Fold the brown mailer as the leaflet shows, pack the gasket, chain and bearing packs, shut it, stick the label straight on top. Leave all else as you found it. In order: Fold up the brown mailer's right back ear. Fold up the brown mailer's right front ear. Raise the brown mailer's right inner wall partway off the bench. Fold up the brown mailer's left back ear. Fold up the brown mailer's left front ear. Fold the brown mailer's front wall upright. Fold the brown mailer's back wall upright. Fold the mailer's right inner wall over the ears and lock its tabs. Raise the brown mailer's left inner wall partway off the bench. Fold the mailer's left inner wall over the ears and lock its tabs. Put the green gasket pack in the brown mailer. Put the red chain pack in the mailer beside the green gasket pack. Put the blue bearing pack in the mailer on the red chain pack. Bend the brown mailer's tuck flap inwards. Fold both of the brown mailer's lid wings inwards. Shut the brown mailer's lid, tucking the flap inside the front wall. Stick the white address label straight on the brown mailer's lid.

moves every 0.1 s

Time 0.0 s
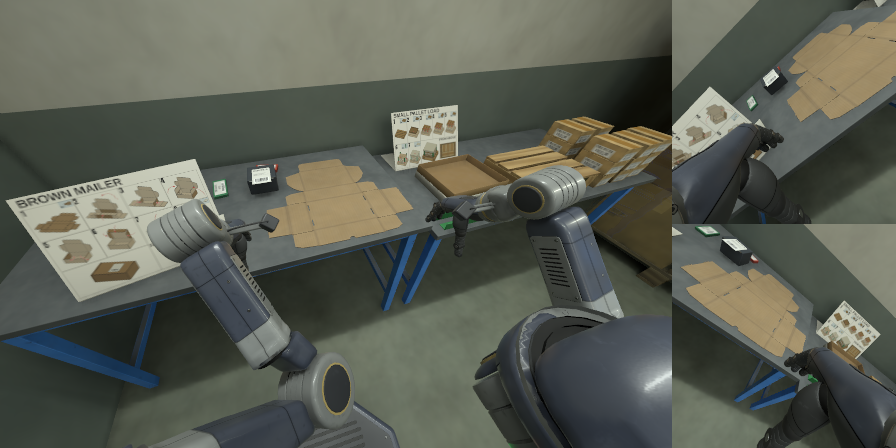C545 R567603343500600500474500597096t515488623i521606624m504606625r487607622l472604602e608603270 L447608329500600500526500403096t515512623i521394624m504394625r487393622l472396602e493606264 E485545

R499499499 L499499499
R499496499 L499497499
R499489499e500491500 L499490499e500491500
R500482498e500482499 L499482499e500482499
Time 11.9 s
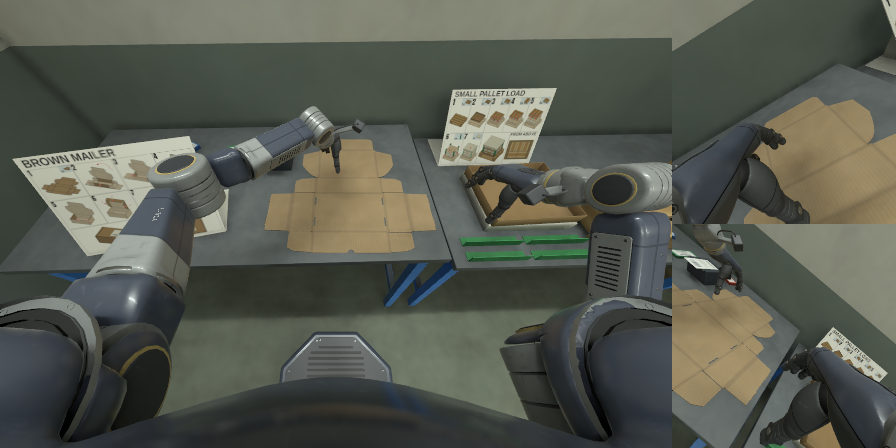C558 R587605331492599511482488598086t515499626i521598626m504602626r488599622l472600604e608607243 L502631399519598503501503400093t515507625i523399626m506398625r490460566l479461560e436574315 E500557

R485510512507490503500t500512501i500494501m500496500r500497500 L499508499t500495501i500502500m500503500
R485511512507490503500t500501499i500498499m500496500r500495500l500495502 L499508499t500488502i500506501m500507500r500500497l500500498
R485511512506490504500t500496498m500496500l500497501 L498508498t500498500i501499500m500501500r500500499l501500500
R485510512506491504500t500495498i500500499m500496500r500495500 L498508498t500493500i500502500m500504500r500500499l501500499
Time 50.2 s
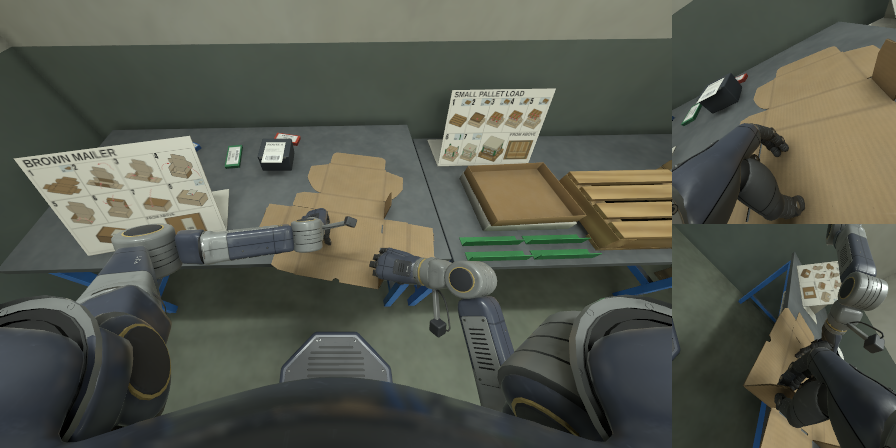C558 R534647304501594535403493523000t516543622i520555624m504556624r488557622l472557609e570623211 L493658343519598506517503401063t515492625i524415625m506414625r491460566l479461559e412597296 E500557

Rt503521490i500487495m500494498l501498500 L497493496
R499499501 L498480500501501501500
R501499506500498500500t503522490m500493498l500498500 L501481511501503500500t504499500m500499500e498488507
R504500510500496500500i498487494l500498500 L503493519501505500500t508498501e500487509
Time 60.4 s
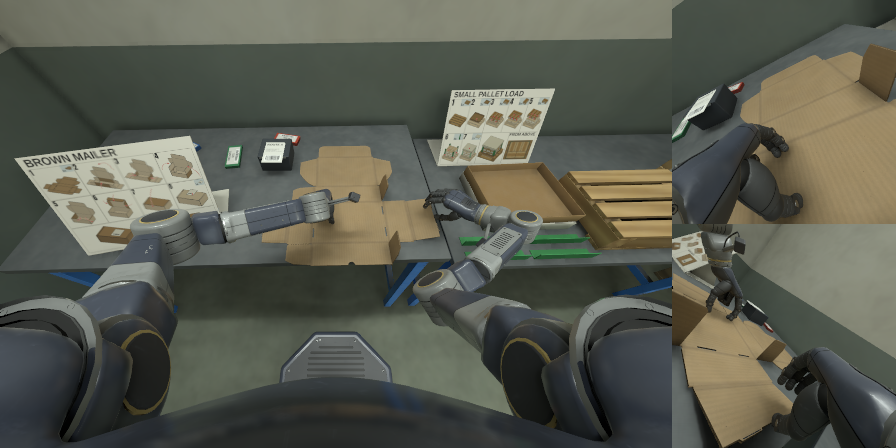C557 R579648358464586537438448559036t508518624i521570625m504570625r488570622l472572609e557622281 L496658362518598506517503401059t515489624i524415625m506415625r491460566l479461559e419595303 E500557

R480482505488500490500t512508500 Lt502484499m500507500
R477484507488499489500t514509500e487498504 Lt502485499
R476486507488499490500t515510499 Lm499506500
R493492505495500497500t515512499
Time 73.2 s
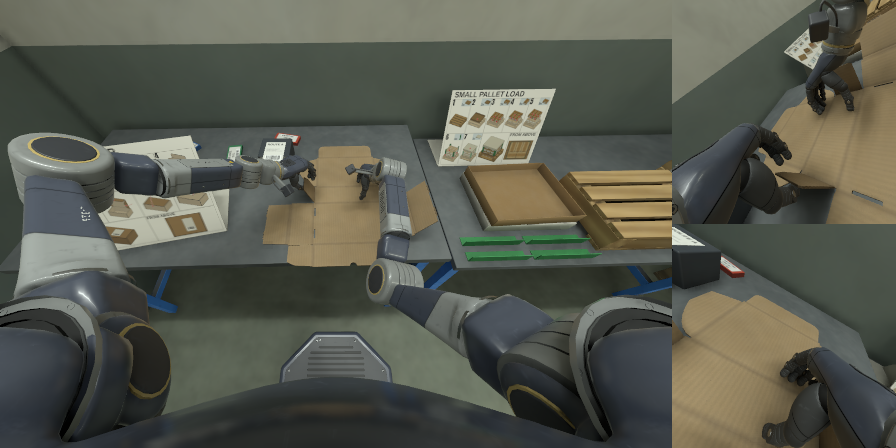C558 R524658390481598503499497600065t515504624i521584625m505584625r487586621l472588609e531615286 L475642383520595524438531428033t515477625i524430625m506430625r490460566l479461560e406558306 E500557

L470505499511500491500
Rt499508500i500499500 L468519498513500490500
Rt500509500m499500500 L475529498512500490500
L486535498510500492500t500501500
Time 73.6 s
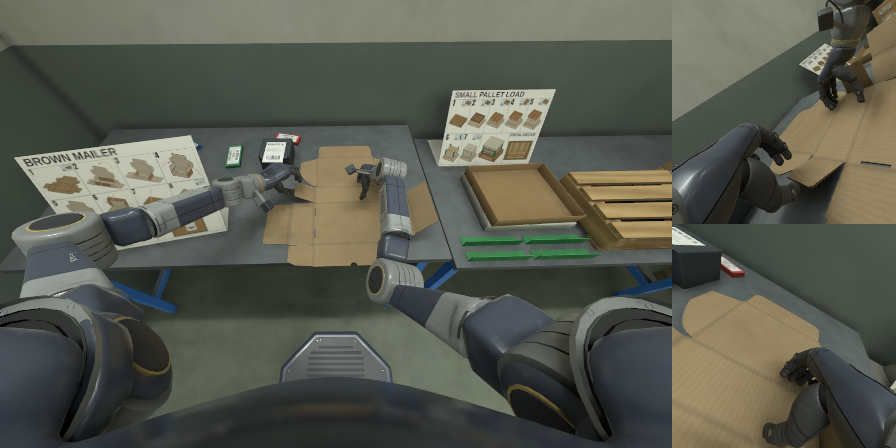C557 R525658390482598503499496600065t515504624i521584625m504585625r487586621l472588609e532615286 L463648383533586539444551435031t515476625i524430625m506430625r490460566l479461560e395585289 E500557

Rt500507501 L494528498506500495500
Rt500506501 L499513499
Ri500501500m500500501 L500503501501499499500
Rt500505501
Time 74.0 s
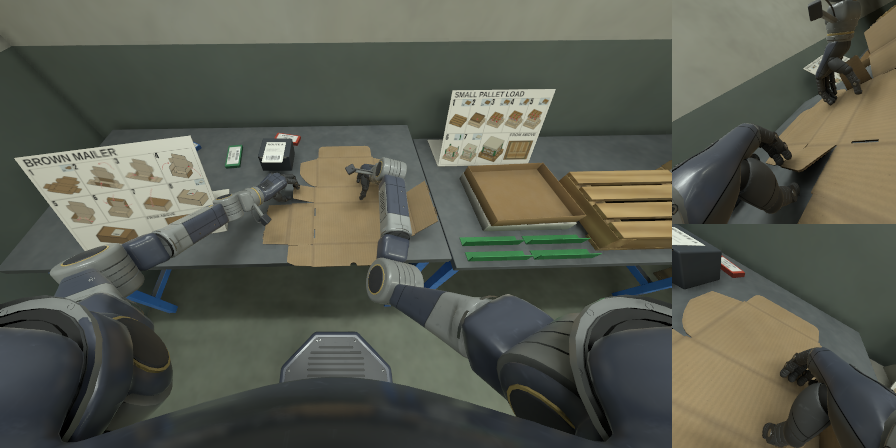C557 R524658390481598503499497600065t515504624i521584625m504585625r487586621l472588609e531615286 L461655383537582544447558438032t515477625i524430625m506430625r490460566l479461560e398596283 E500557

hold
Rt500507500
Rt500509500i500498500m499500500 L506501502
Rt500510500 L514501504
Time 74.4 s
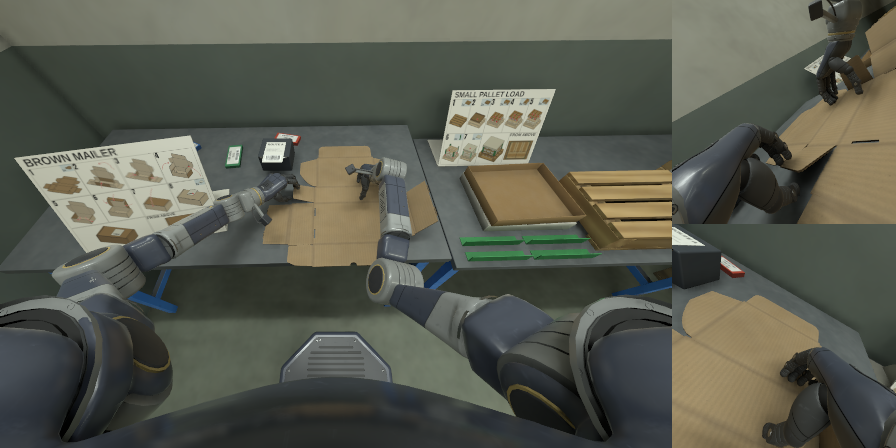C557 R524658390481598503499496600065t515504624i521584625m505585625r487586621l472588609e531615286 L462655383537582544447558438032t515477625i524430625m506430625r490460566l479461560e398597283 E500557

L519497504
Rt500508501i499500500 L518489503
Rt500507501i500501500 L518481502
Rt500506501 L522476501
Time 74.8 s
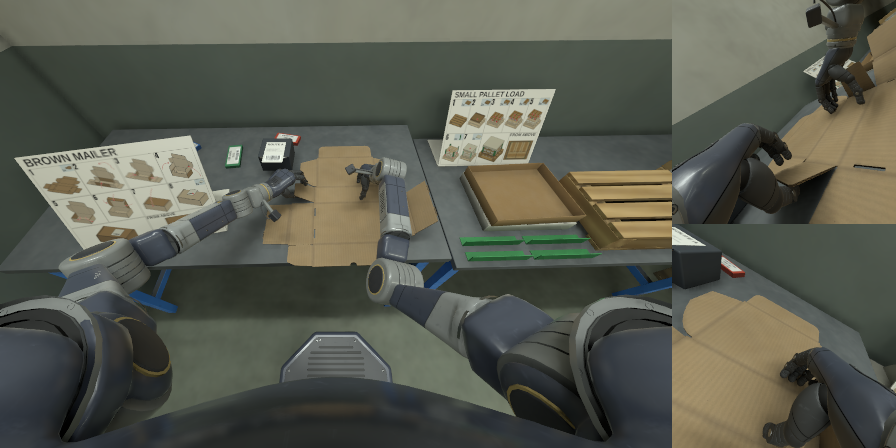C557 R524658390481598503499497600064t515504624i521583625m504585625r487586621l472588609e531615286 L470651385537582544447558438032t515477625i524430625m506430625r490460566l479461560e399595286 E500557

Ri500502500m500500501 L531477501
Rt500505501 L540481502
L545493502t500499500
Rt500508500i500499500 L544507501
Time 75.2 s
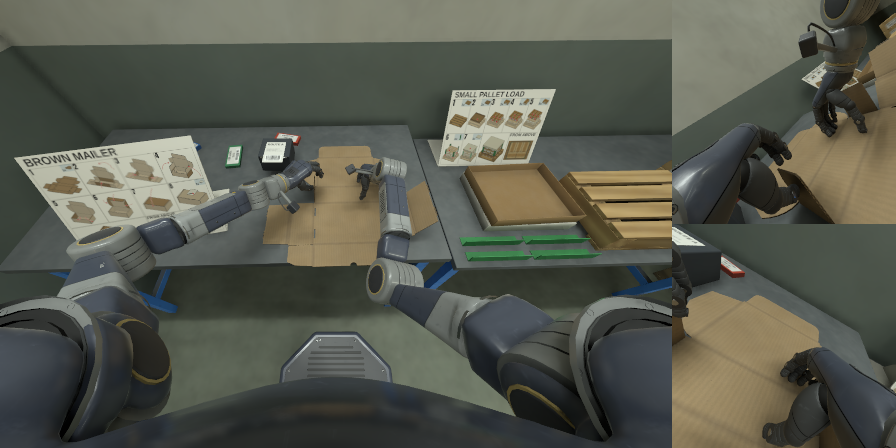C557 R524658390481598503499497600065t515504624i521585625m504584625r487586621l472588609e531615286 L483643385537582544447558438033t515478625i524430625m506430625r490460566l479461560e404594292 E500557

Rt500511500i500497500m500499500 L536517501t501498499
Rt500513500i500496500 L525522501t501498499
Rt500511500i500498500 L514523501
Rt500509500i500501500 L506521501t501499500
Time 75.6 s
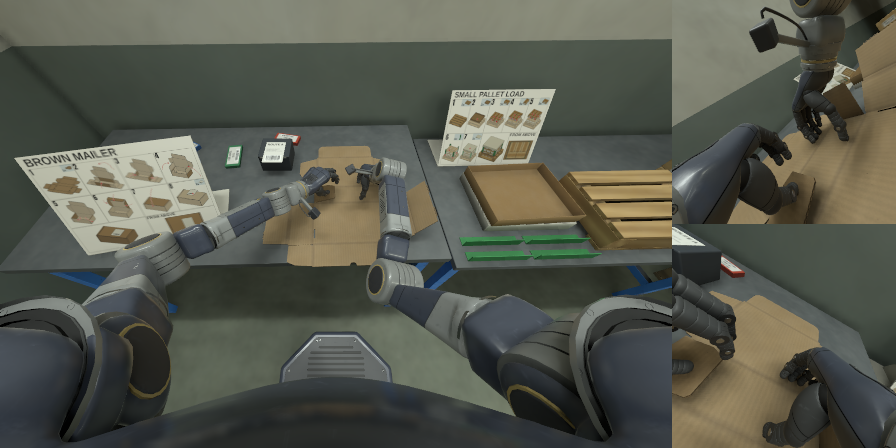C557 R524658390481598503499497600063t515505624i521581625m505585625r487586621l472588609e531615286 L496651385537582544447557437031t514476624i524430625m506430625r490460566l479461560e414603293 E500557

Rt500507500m499499500 L501506501
Rt500506501i500502500 L496487500
L488475501t501503501
Rt500505501i500502500m500500501 L479473500t501503501
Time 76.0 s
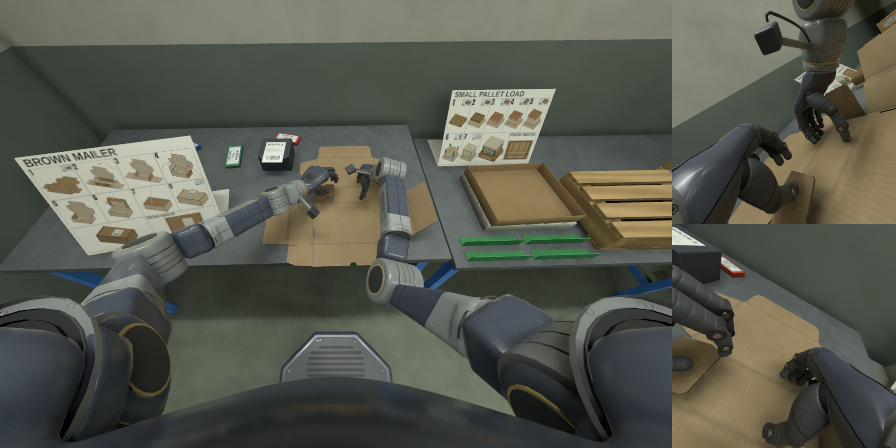C557 R524658390481598503499497600065t515504624i521583625m504585624r487586621l472588609e531615286 L495648385537582544447558438030t515475624i524430625m506430625r490460566l479461560e411600293 E500557

L472478499t500502501
L468483499
Rt500508500i500499500 L471487496500504500500
Rt500509500m499500500 L478491490501509499500e482483493
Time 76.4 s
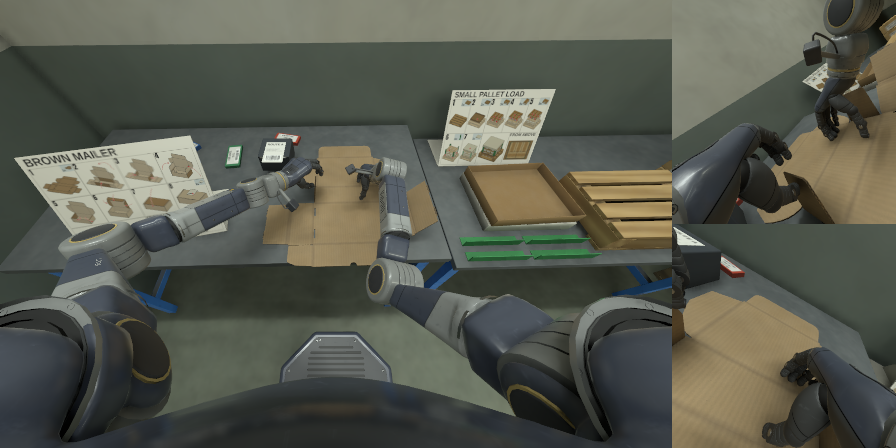C557 R524658390481598503499497600065t515504624i521584625m505585625r487586621l472588609e531615286 L482639384538581544446558439032t516477625i524430625m506430625r490460566l479461560e400589291 E500557

Ri500498500 L483494487501512498500e485488492
Rt500508501i500499500 L485496485502513498500
R501506494t500506501i500501500 L486497481502511498500
R501488490 L487499475501507498500
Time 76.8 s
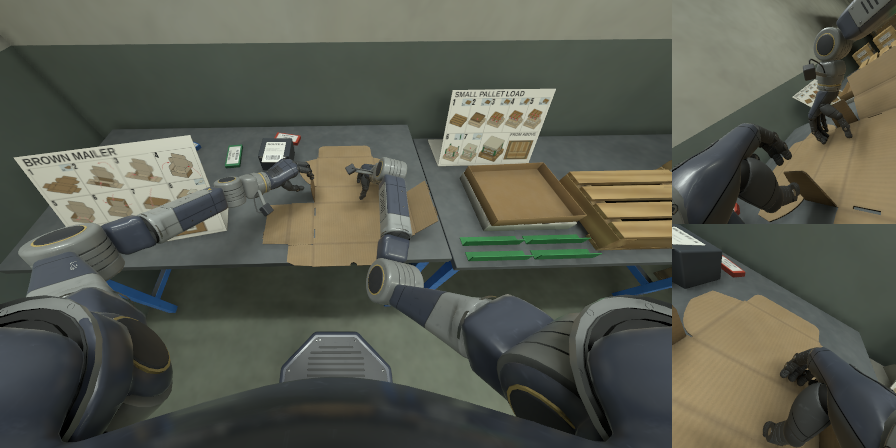C558 R524658389482598502499497600063t515507624i521583625m504586625r487586621l472588609e531615285 L475637377548579539438562451032t516477625i524430625m506430625r490460566l479461560e393585286 E500557

R501481478t500503500 L488502469501504499500
R501484460t500499500i500502500m500500501 L490503463501502499500
R501494448t500498500i500501500 L492504461
R502498458500499501500 L494504471500500499500
